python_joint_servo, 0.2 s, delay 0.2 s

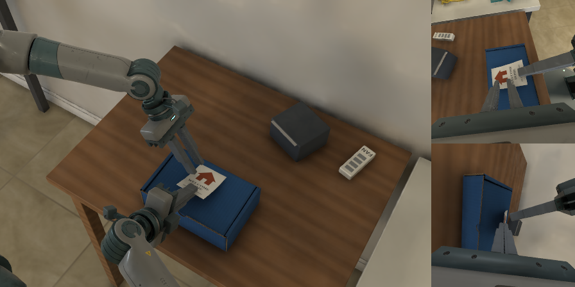R joints 18 27 -66 115 -30 -76 -16, 562 -100 119, 86 0 -50, 50 0 86, 0. L joints 66 17 -92 78 85 -53 -33, 624 -70 128, -1 -47 -88, -100 1 1, 21. Torso joints 897. Base. Camera 69 -477 1157, 50 31 -81, 52 -85 0
right.servo_j([0.308, 0.477, -1.150, 2.014, -0.515, -1.325, -0.286])
right.gripper.move(0.000)
left.servo_j([1.160, 0.293, -1.606, 1.368, 1.477, -0.917, -0.571])
left.gripper.move(0.021)
torso.move(0.897)
base.move(0.000, 0.000, 0.000)

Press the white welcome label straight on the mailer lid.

right.servo_j([0.280, 0.473, -1.159, 1.971, -0.555, -1.285, -0.250])
left.servo_j([1.104, 0.194, -1.615, 1.235, 1.453, -0.877, -0.604])
